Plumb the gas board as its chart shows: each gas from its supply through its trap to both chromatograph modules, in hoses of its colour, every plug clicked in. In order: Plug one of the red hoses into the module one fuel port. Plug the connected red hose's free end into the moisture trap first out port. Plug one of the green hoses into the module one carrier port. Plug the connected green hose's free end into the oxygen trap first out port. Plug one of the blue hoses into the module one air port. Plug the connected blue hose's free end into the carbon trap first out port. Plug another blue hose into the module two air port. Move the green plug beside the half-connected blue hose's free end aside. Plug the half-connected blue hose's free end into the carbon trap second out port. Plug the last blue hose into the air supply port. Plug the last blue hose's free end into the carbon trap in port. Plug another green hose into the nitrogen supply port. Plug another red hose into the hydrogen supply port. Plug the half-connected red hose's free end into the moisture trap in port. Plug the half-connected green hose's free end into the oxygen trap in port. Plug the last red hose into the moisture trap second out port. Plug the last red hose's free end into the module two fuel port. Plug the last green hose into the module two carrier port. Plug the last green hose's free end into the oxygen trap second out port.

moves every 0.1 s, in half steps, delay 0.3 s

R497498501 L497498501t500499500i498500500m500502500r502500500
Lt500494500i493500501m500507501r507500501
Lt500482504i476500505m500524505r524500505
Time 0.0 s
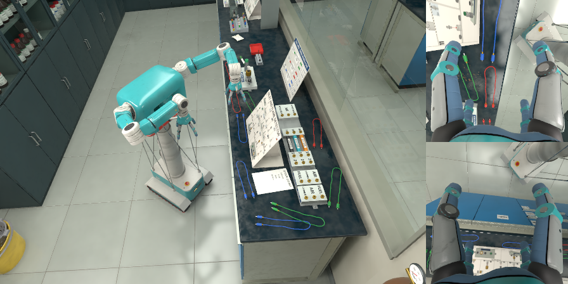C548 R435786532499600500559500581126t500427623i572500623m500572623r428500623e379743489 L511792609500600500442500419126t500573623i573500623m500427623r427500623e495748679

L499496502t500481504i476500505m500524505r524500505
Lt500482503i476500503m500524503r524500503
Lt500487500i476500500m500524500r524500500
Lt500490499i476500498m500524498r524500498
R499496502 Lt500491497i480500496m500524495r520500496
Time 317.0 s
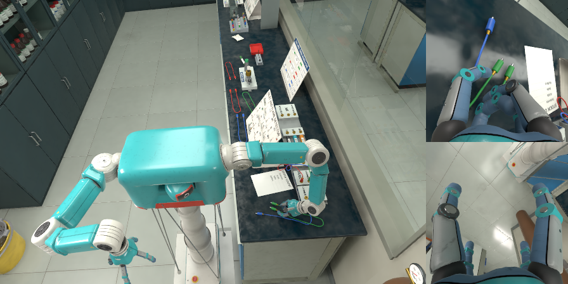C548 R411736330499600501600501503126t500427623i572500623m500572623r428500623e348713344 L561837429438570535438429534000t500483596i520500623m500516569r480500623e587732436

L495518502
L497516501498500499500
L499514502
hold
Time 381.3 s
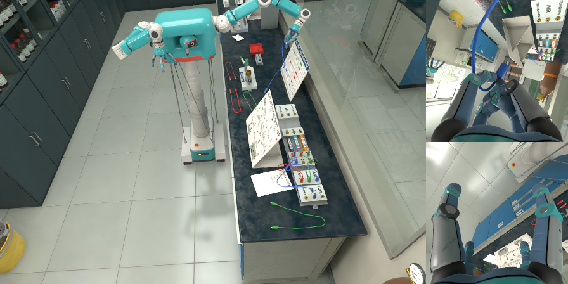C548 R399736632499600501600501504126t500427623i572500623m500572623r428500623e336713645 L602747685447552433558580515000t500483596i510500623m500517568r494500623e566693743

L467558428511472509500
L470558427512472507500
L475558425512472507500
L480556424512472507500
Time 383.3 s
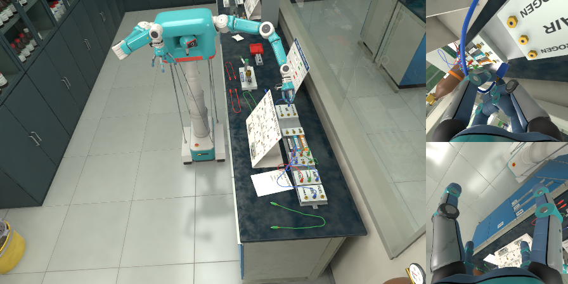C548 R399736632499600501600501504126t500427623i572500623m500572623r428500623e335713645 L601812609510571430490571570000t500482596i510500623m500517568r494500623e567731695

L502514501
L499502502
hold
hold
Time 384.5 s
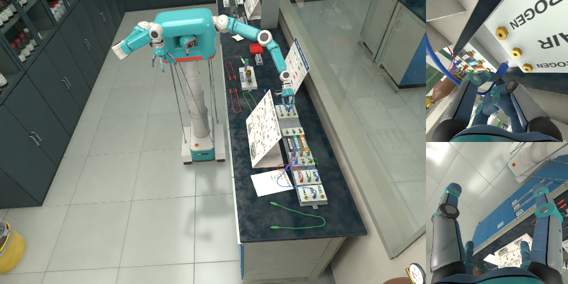C548 R399736632499600501600501504126t500427623i572500623m500572623r428500623e336713645 L602820608510571430490571570000t500483596i510500623m500517568r494500623e564738693

L500510511
L502514510
L500514504499500502500
L499510502
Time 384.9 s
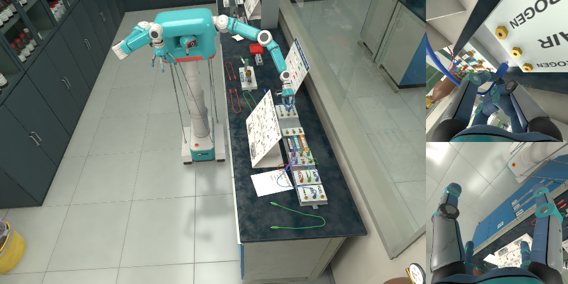C548 R399736632499600501600501504126t500427623i572500623m500572623r428500623e336713645 L602821609510571430490571570000t500483596i510500623m500516568r494500623e565739693

hold
hold
hold
L501498503
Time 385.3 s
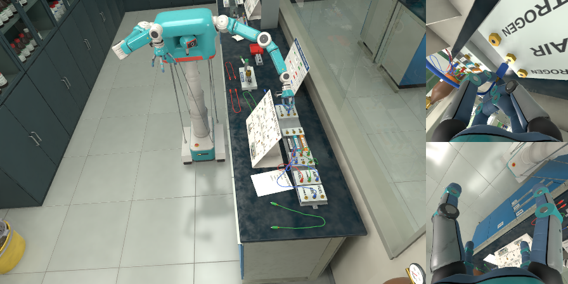C548 R399736632499600501600501504126t500427623i572500623m500572623r428500623e336713645 L602824609510571430490571570000t500483596i510500623m500517568r494500623e564741693

hold
L501500503
L501502503
L501504503
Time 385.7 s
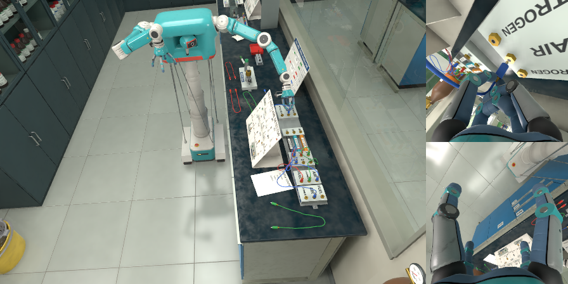C548 R399736632499600501600501504126t500427623i572500623m500572623r428500623e336713645 L603824610510571430490571570000t500483596i510500623m500517568r494500623e564742693

L499504502
hold
hold
hold
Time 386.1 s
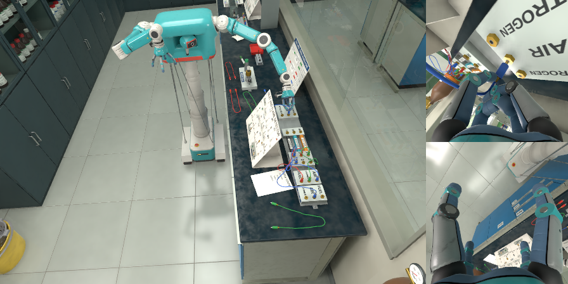C548 R399736632499600501600501504126t500427623i572500623m500572623r428500623e336713645 L603825610510571430490571570000t500483596i510500623m500516568r494500623e563743693

L499502502
L499504502
Li496500500r499500500
Li493500500
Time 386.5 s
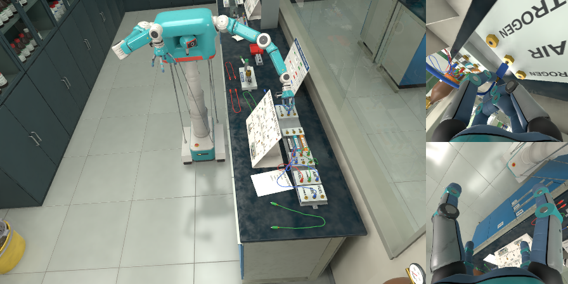C548 R399736632499600501600501504126t500427623i572500623m500572623r428500623e336713645 L603825610510571430490571570000t500482596i510500623m500517568r494500623e563743693

L500502500i491500499r498500501
Li490500498r501500500
Li491500496r505500498
Li494500496r509500496
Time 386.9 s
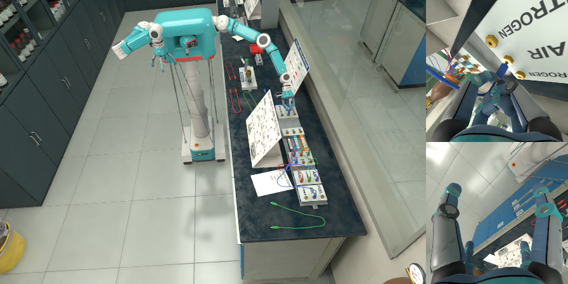C548 R399736632499600501600501504126t500427623i572500623m500572623r428500623e336713645 L603826610510570430490571570000t500483596i508500624m500516568r491500624e563743693

hold
L499506502
L497508501
L497510503
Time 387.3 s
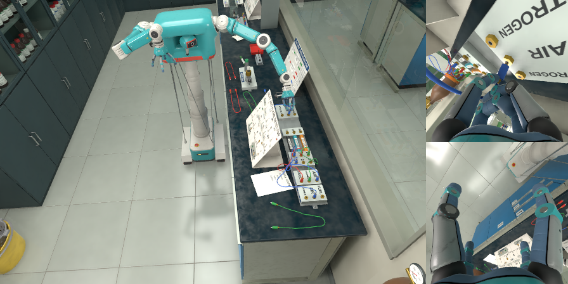C548 R399736632499600501600501504126t500427623i572500623m500572623r428500623e336713645 L603826610510570430490571570000t500483596i505500624m500516568r489500625e563743693

L497514503
L497516501
L495518502i502500499
L495520502i502500498
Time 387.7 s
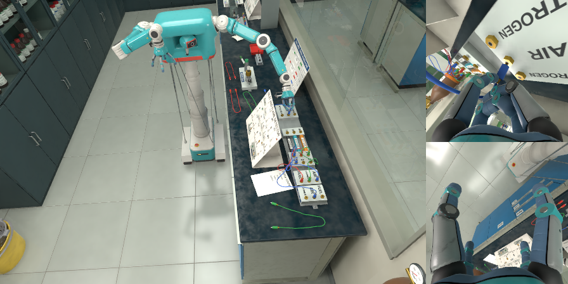C548 R399736632499600501600501504126t500427623i572500623m500572623r428500623e336713645 L603826610510570429490571569000t500482596i506500624m500517568r490500625e563744693

L495522502i503500498
Li500500498
Li496500499
L496518505i491500500
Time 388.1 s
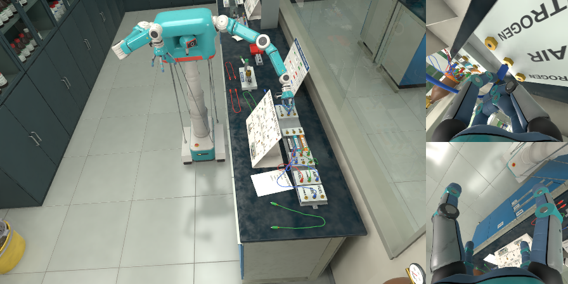C548 R398736632499600501600501504126t500427623i572500623m500572623r428500623e336713645 L603827610510570429490572569000t500483596i509500623m500516568r493500623e562746692

hold
L497518503
Li494500498
Li493500497
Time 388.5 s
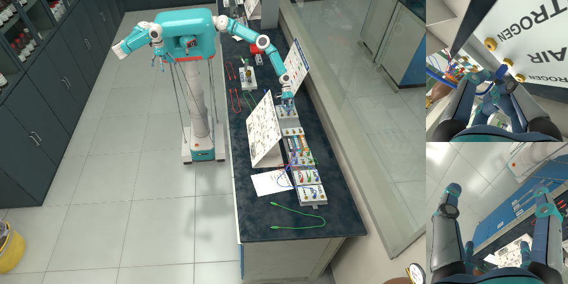C548 R398736632499600501600500504126t500427623i572500623m500572623r428500623e336713645 L602827610510570429490572569000t500483596i510500624m500517568r494500623e562746693

L498520504i492500495
L501520503i490500494
L502516501i489500493
Li488500493
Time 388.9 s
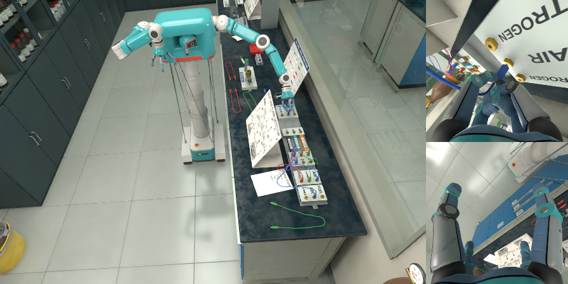C548 R398736632499600501600500504126t500427623i572500623m500572623r428500623e336714645 L602827610510570429490572569000t500483596i509500624m500517568r492500623e562746692

hold
hold
L499506502
L500498504
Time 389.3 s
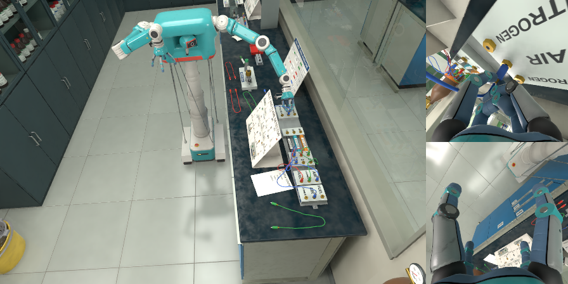C548 R398736632499600501600500504126t500427623i572500623m500572623r428500623e336713645 L602828610510570429490571569000t500483596i508500623m500517568r492500623e562747692

L501494503
L501490503i497500500
Li496500500
Li495500500
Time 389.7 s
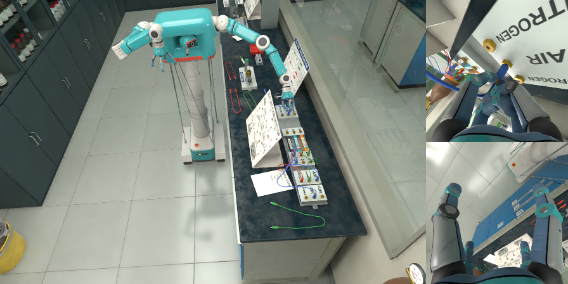C548 R399736632499600501600501504126t500427623i572500623m500572623r428500623e336713645 L602828610510570430490571570000t500482596i508500623m500517568r492500624e562745692

Li493500498
Li491500495
Li504500499r492500500
Li510500500r490500500
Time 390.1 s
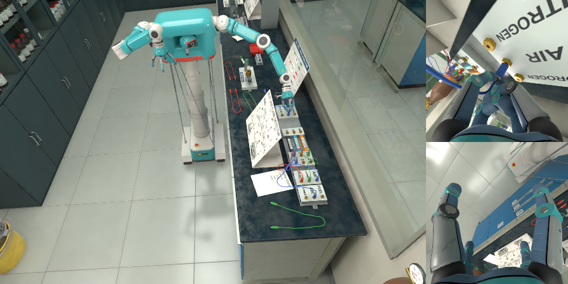C548 R399736632499600501600501504126t500427623i572500623m500572623r428500623e336713645 L603827610510571430490571570000t500483596i509500625m500516568r493500623e563744693

Li510500500r490500500
Li512500501r489500500
Li506500500r494500500
Li502500499
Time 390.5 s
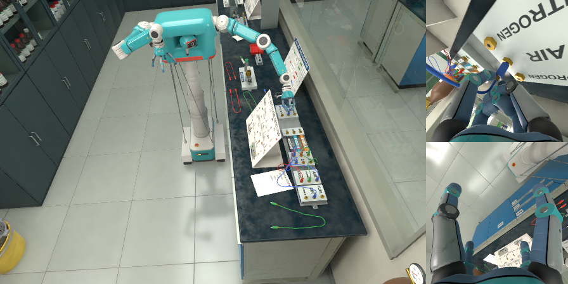C548 R399736632499600501600501504126t500427623i572500623m500572623r428500623e336713645 L603827610510571430490571570000t500483596i515500625m500517568r486500623e563744693

hold
hold
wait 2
L497480516
L496464531
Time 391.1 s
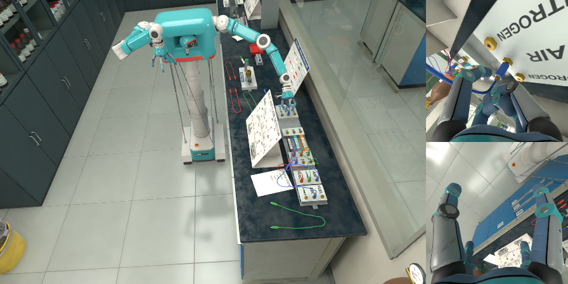C548 R399736632499600501600501504126t500427623i572500623m500572623r428500623e336713645 L603827610510571430490571570000t500483596i520500624m500517568r480500623e563744693

L496454542
L494454545501500498500
L494458556503500493500
L491468568505498487500
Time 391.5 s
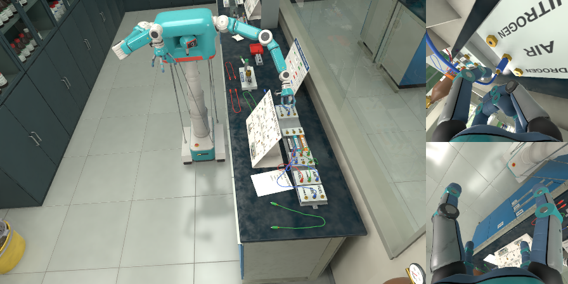C548 R399736632499600501600501504126t500427623i572500623m500572623r428500623e336713645 L602821615510571430490571570000t500483596i520500624m500517568r480500623e568736700

L488478580505498487500
L486486590507498488500
L487492592509496489500
L485496591510496491500
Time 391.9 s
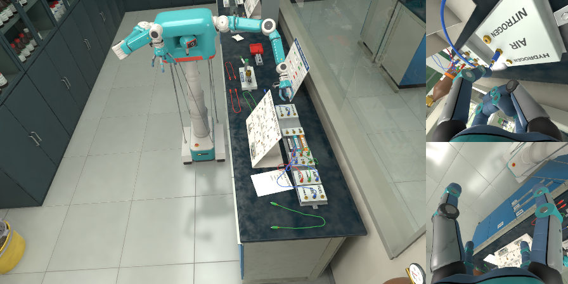C548 R399736632499600501600501504126t500427623i572500623m500572623r428500623e336713645 L600814629517572432494569572000t500483596i520500624m500517568r480500623e573725714

L484500595511496494500
L481504603515496495500
L478506608522494500500
L474508613525492502500
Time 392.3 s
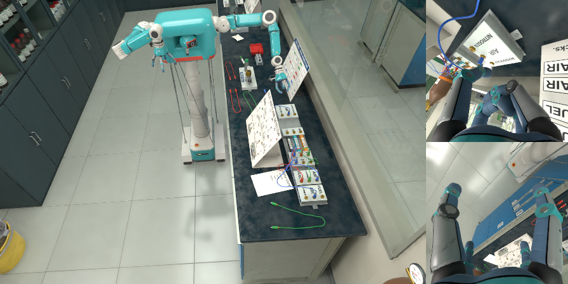C548 R399736632499600501600501504126t500427623i572500623m500572623r428500623e336713645 L597813650524575439497564577000t500483596i520500624m500517568r480500623e574717728

L471510609529494503500
L473512601531494504500
L477510579526494505500
L483508560522496505500
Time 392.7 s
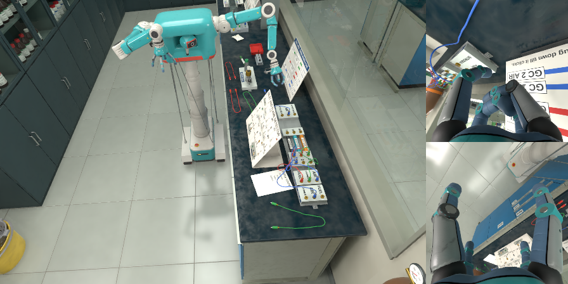C548 R399736632499600501600501504126t500427623i572500623m500572623r428500623e336713645 L590816676526587457493546589000t500482596i520500624m500517568r480500623e572706731

L488504543516498504500
L489504530511500505500
L495502517506500502500
hold
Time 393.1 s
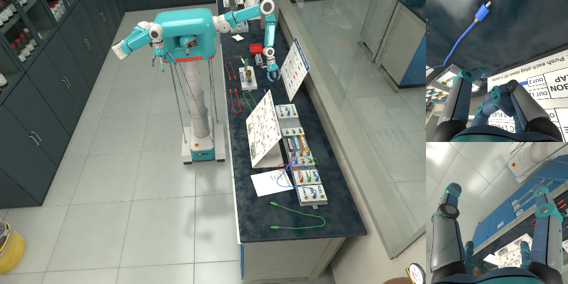C548 R399736632499600501600501504126t500427623i572500623m500572623r428500623e336713645 L587818688524592470489533594000t500483596i520500624m500517568r480500623e571701731

hold
hold
B503500500
B511500500
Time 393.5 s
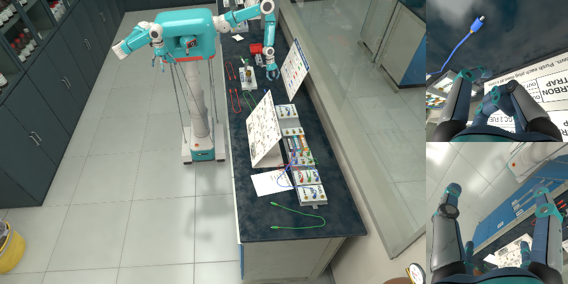C548 R399736632499600501600501504126t500427623i572500623m500572623r428500623e336713645 L586818690523593472489531595000t500482596i520500624m500517568r480500623e571701731

B522500500
B533500500
B543500500
B551500500
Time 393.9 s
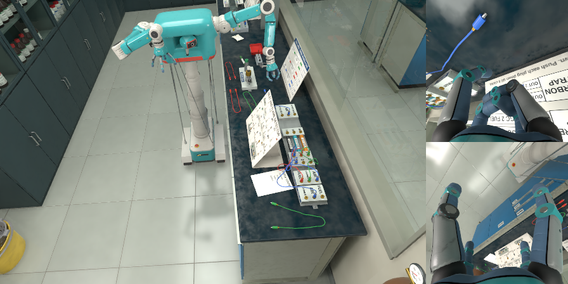C548 R399736628499600500600501504126t500427623i572500623m500572623r428500623e336713640 L587818685524593472489531594000t500483596i520500624m500517568r480500623e571701726

B558500500
B562500500
B564500500
B564500500
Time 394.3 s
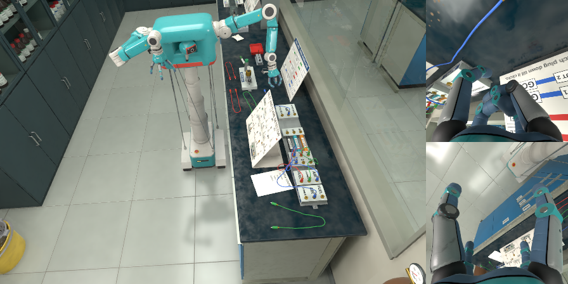C548 R400736605499600500600501504126t500427623i572500623m500572623r428500623e337713618 L588818663524593472489531594000t500483596i520500624m500517568r480500623e572701704

B561500500
L498496504 B555500500
B547500500
L500496506500500500500 B537500500
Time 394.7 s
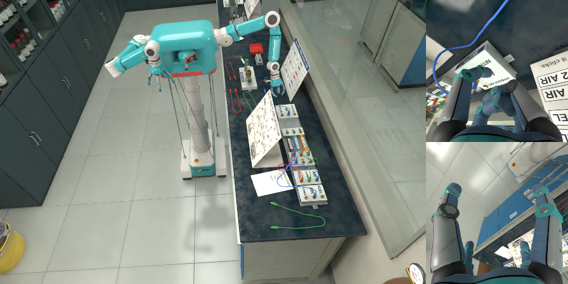C548 R401736577499600501600501504126t500427623i572500623m500572623r428500623e338713590 L589818635523593473489531595000t500482596i520500624m500517568r480500623e573701677

B526500500
B515500500
hold
hold
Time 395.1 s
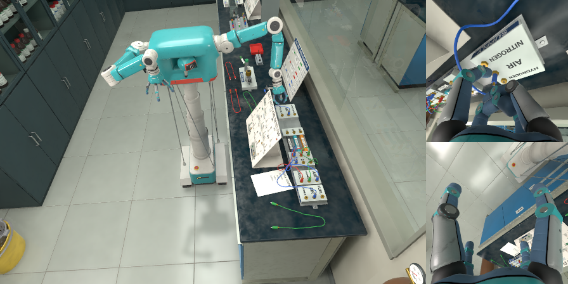C548 R402736560499600501600501504126t500427623i572500623m500572623r428500623e339713574 L589818618523593473489530595000t500483596i520500624m500517568r480500623e574701660

hold
hold
hold
L495500513504500502500 B500500500
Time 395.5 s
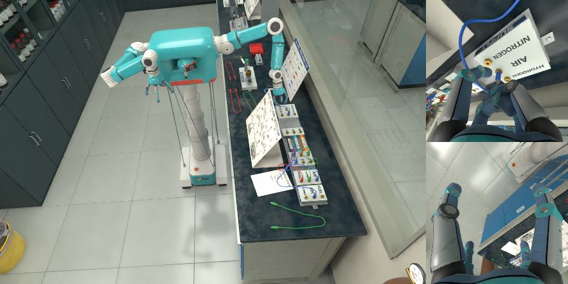C548 R402736560499600501600501504126t500427623i572500623m500572623r428500623e339713572 L589818618523593473489531595000t500482596i520500624m500517568r480500623e574701658

L491502527510498502500
L489502537516498504500
L487504542517498505500
L484506548521498507500
